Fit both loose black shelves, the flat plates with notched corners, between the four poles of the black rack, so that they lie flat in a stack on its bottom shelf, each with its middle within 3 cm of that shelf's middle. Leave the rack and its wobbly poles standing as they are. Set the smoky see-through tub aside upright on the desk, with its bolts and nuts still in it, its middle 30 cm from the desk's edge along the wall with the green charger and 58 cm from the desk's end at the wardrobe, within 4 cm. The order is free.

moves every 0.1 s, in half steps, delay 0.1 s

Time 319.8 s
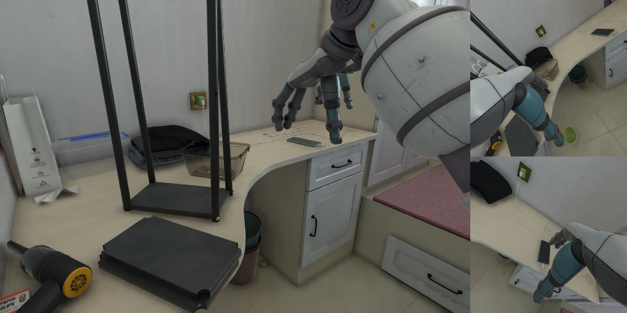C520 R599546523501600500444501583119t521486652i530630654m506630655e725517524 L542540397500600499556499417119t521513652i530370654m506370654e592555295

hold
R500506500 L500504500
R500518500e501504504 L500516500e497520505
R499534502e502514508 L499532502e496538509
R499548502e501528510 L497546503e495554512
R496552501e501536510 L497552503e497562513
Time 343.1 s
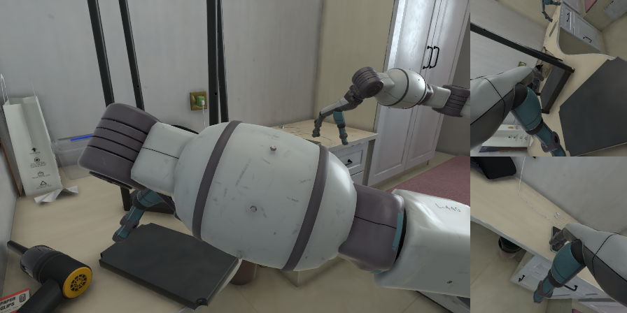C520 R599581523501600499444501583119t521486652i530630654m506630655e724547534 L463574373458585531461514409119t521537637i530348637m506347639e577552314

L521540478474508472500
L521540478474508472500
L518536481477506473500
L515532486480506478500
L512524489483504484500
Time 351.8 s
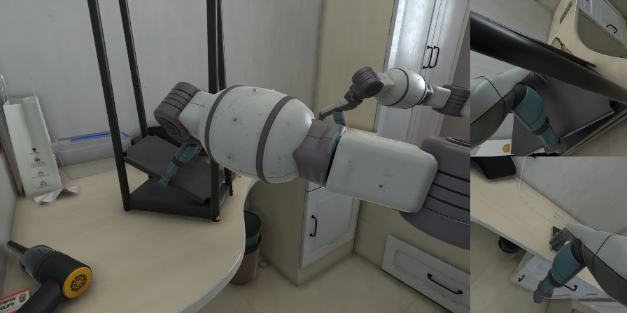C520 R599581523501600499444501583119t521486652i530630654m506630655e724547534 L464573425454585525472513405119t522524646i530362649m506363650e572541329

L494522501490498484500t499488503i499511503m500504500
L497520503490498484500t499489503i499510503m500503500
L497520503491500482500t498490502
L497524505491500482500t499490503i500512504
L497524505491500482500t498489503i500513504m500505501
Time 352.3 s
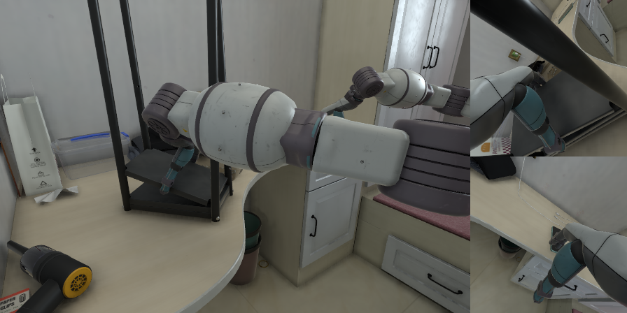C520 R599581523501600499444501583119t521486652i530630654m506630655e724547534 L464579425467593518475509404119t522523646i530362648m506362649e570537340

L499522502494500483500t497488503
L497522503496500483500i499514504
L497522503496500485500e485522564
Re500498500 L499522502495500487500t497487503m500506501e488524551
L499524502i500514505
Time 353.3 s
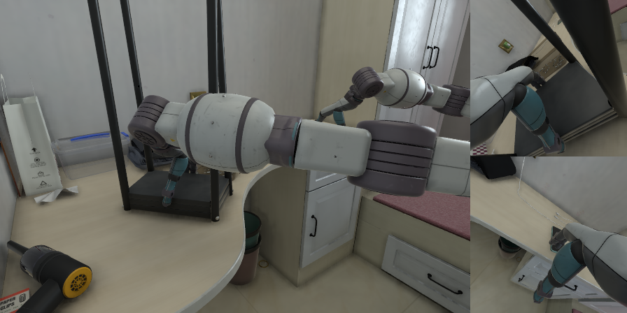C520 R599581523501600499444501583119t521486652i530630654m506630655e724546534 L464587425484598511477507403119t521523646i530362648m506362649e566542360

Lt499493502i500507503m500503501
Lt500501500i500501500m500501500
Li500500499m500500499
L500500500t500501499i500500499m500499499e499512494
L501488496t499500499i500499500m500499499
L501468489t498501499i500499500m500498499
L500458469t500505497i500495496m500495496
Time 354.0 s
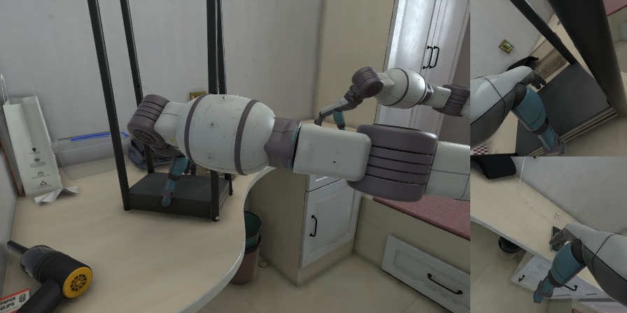C520 R599581523501600499444501583119t521486652i530630654m506630655e724546534 L464586425484598511476507403119t521524645i530360647m506361648e566543359

L500466436t501506497i500493495m500492495
L496482406t500505497i500494495
L495494392t500503498
L496496389i500499499
L499496391500498500500t501501499m500499499
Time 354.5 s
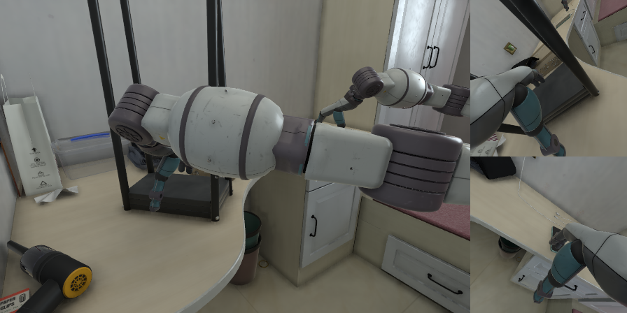C520 R599581523501600499444501583119t521486652i530630654m506630655e724546534 L463580405484598512476508403119t521531642i530353642m506353643e567541350

L506494389500496500500
L519492390500492498500
L530492399500490498500
L536492414500490500500
L532492434500490500500
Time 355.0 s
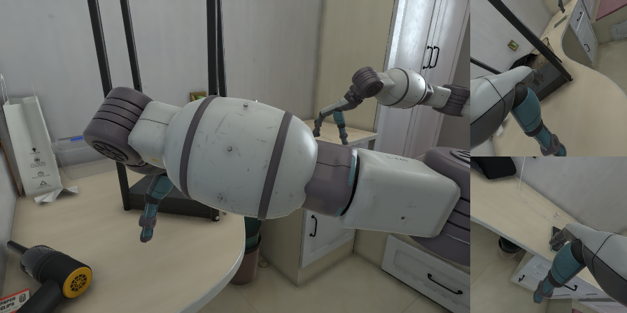C520 R599581523501600499444501583119t521486652i530630654m506630655e724546534 L467578377483598511482508402119t522531641i530352642m506352642e572545327

L525494452500492498500
L516496473500496498500
hold
L501500498
hold
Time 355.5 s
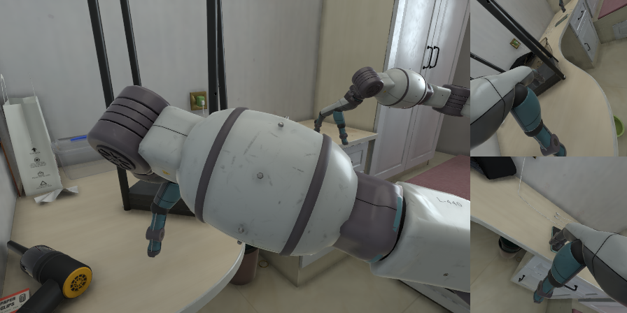C520 R599581523501600499444501583119t521486652i530630654m506630655e724546534 L472577368482598510487508401119t522531641i530352642m506352642e577552313

hold
R514498513 L524498498502496500500t500496503i500503503m500503503
R530496527500498500500 L551496497502490500500t500493504i500506505m500507505
R538492536 L579492494504486501500t500490506i500509507m500510507
R538492536500498500500 L596486496508482500500t500491505i500511507m500511507
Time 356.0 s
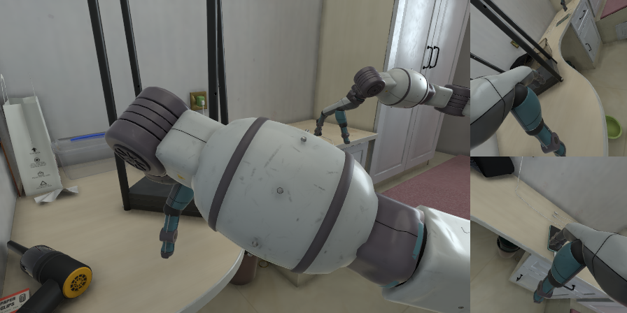C520 R603580527501600499443501582119t521486652i530630654m506630655e727546535 L478577368482598510491508401119t522527644i530356645m506356646e580558307

R538494536500498500500 L606490495508480500500i500511507m500511507
R538496536 L611490498508478500500t500497502i500511506m500511505
R539494538500498500500 L614488508510476499500t500496503i500511504m500511503
R539494538 L613488520512474497500t500494503i500512502m500511501
R538494536500498500500 L604488543512470497500t500492503i500510500m500511500
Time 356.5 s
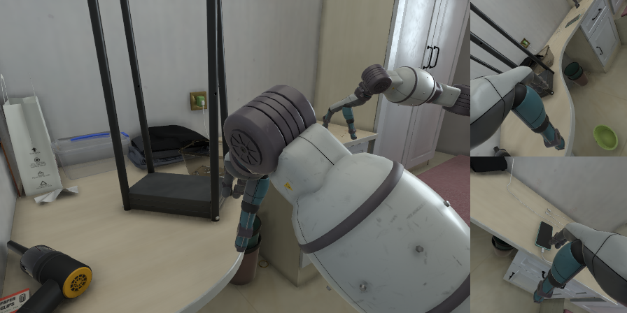C520 R613579536500600500442500581119t521486652i530630654m506630655e738547539 L506573368478597513512516402119t521518650i529376655m506374655e593588292

R538496536 L591488565512468499500t500490503i500507499m500511500
R537494538500498500500 L573488584512468499500t500490502i500506499m500510500
R537494538 L556488597512470499500t500491501i500508500m500510500
R538494536500498500500 L540490605512470499500t500491500i500510500m500511500
R538496534 L528490610512472499500t500491500i500511500m500511500
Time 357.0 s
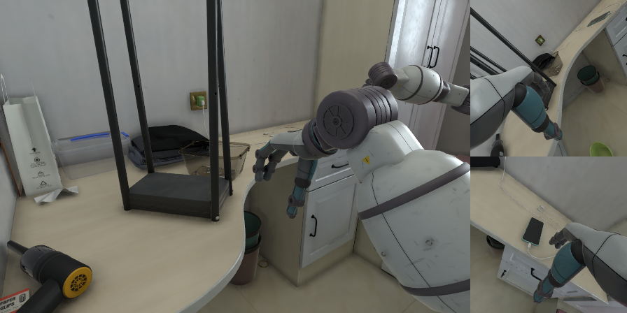C520 R623577546500600500441500580119t521486652i530630654m506630655e750548542 L526570388473595515540525412092t522503654i529389655m506391655e599598289

R533496533500498500500 L523490614513472501500t500490500i500511500m500511500
R526496528 L519490615513472501500t500490500i500511500m500511500
R515498517 L517492613511472501500t500490500i500511500m500511500
L513492614511472501500t500490500i500510500m500505500
R500500500 L503494615511470501500t500490500i500505500m500505500
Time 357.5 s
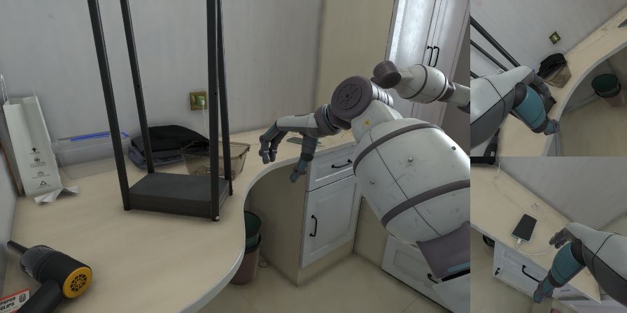C520 R630576552500600500439500580119t521486652i530630654m506630655e758549543 L532567417469594516561532428060t522488654i529407655m506409655e591585293

L493496616511470501500t500490500i501503500
L480500615511472503500t500489500
R500500500 L466502610511472503500t500497499i500504499m500502499
L450506604511472501500t500490498i500508499m500504499e461390589
L440508596511474501500t500498500i499500500m500499500e467406595
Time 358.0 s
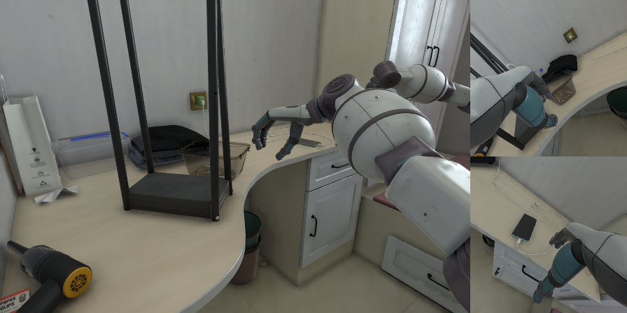C520 R630576552500600500440500580119t521486652i530630654m506630655e758549543 L527567446464592516577539450042t522475653i530413654m506413654e579555309

L440512586509478502500t500496500i500500501m499500500e473426594
L444508572507480502500t500501501i500496501m500498501
L456506555505484503500m500499500
L470502537503490503500
L482502517
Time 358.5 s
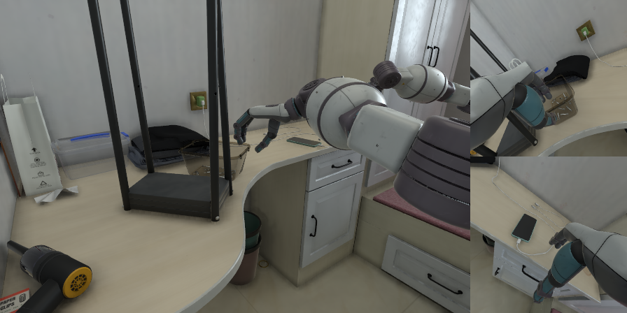C520 R630576552500600500440500580119t521486652i530630654m506630655e758549543 L514569465461591515585542467039t522472653i530412655m506412655e573536332

L493500504502498501500
L498500499
hold
hold
R500502500 L500500500
L500500500
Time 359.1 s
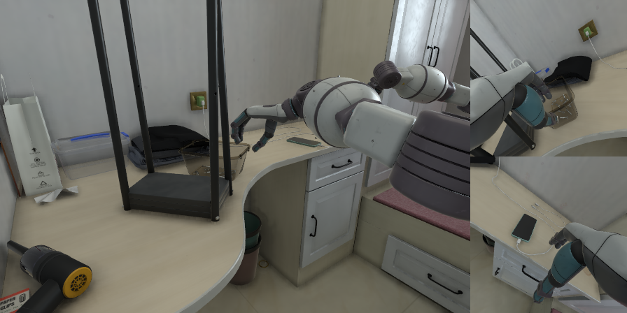C520 R630576552500600500440500580119t521486652i530630654m506630655e758549543 L513569467460590515585543468039t522472653i530412655m506412654e572534335

hold
hold
L494520501t500496500i500505500m500503500
L486540502t500494500i500506500m500505500
R500502500 L480556503i500506500
L479560505t500495500i500507500m500505500
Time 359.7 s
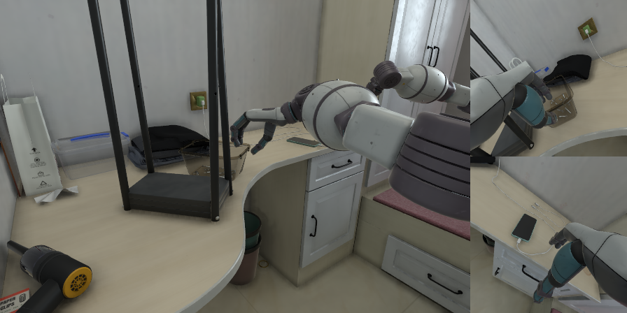C520 R630576552500600500440500580119t521486652i530630654m506630655e758549543 L512573467460590515585543468033t522469653i530416655m506414654e572535335

L481560505500500500500t500496500i500506500m500505500
L480560503t500496500i500507500m500505500
L484548502t499495500i500507500m500505500
L488536503t499495500i500507500m500505500
L494518501t500495500i500507499m500505500
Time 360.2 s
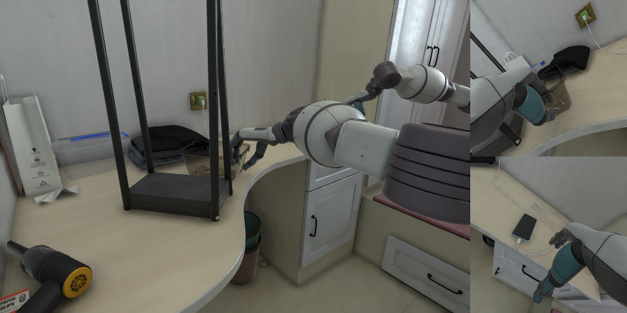C520 R630577552500600500440500580119t521486652i530630654m506630655e758549543 L506588468460591515585542468017t522462654i530426655m506422654e570538337

Lt500495500i500507499m500505500
Lt500497500m500505500
Lt500501500i500503500m500505500
Lm500505500
Li500499500m500505500
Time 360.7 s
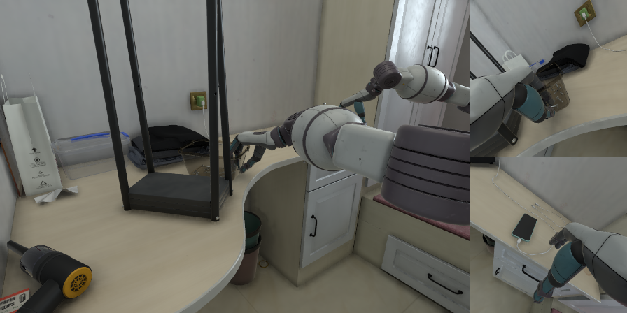C520 R630577552500600500440500580119t521486652i530630654m506630655e758549543 L506590468460591515585542468004t521457654i530434655m506430655e570539338

Lt500495499i500502499m500500499
Lt501487497i500507498m500501499
Lt502481494i499512496m500503498
Lt502481494i499513495m500504498
L500496500i499514494m500505498
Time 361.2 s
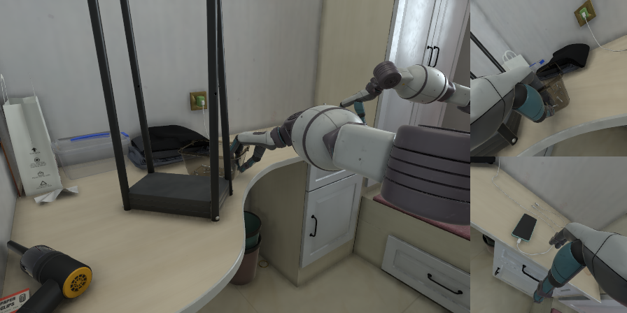C520 R630577552500600500440500580119t521486652i530630654m506630655e758549543 L506590468460591515585542468000t522454653i530435655m506433654e570539338

L500480500
L502460501500500502500
L516448514501504504500
L532448529501510506500e500492508
L552468551501516504500
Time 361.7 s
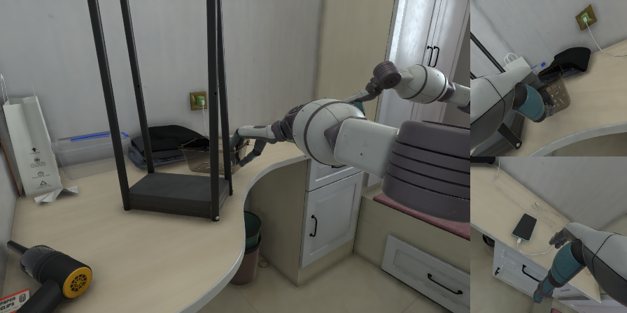C520 R630577552500600500440500580119t521486652i530630654m506630655e758549543 L507584469460590516584543468000t521454653i529436654m506434654e571537338

L569492567500520502500
L578502577500522502500
L578502577503524503500
L577502575502524501500
L577502575502524501500
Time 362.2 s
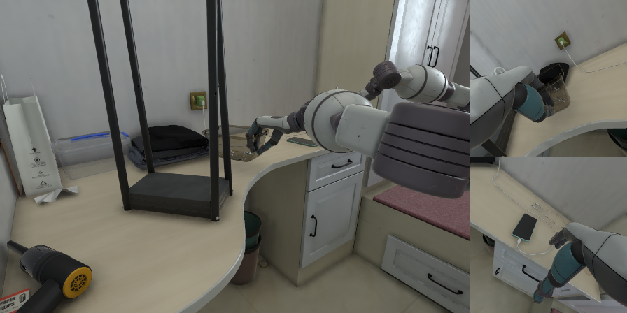C520 R630577552500600500440500580119t521486652i530630654m506630655e758549543 L524580486461589523576546454000t521454653i529436654m506434654e570532345

R500500500 L578502577502524501500
L577504575502524501500e498488548
L575504576502524501500e498490548
L575504574502524501500e499492552
L575500574502524501500
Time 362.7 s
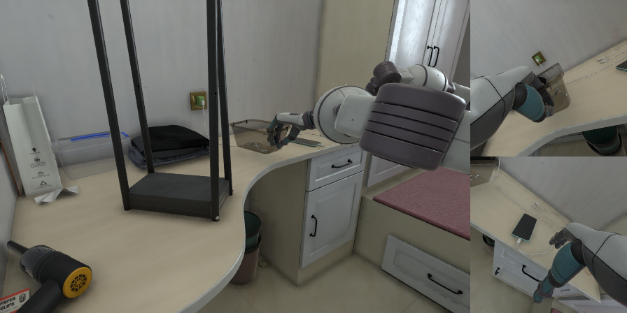C520 R630577552500600500440500580119t521486652i530630654m506630655e758549543 L544581506466588532564547439000t521454653i529436654m506434654e570528358

L571502568502522501500
L561502561502518501500
L548502550502516500500
L536500536502512500500
L525500525502508500500
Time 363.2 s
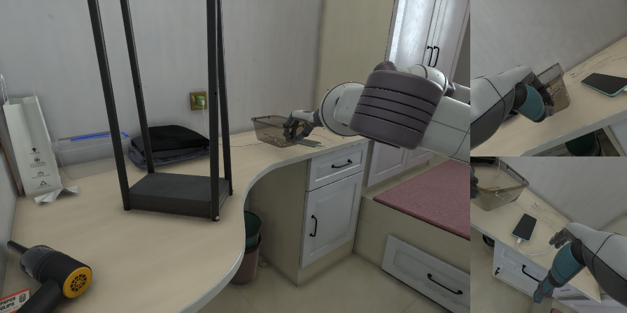C520 R630577552500600500440500580119t521486652i530630654m506630655e758549543 L562582523471588538552548429000t521454653i529436654m506434654e571524372

L513500511
L505500503502502500500
hold
hold
L498518500502496500500
